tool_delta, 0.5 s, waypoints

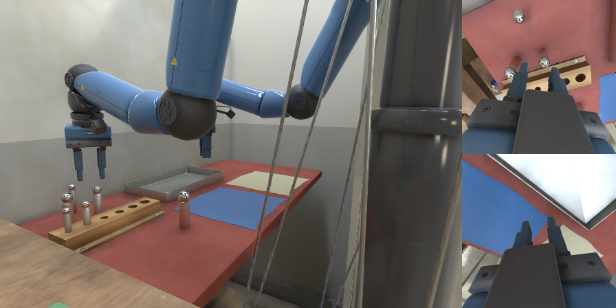R -85 150 885, 0 100 0, -29 0 96, 29. L -346 162 641, -6 100 7, 85 1 52, 37. Base. Camera 1082, 0 17 99, 100 -1 0

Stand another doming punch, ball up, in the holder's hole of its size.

L574454511502505471500 B500500500
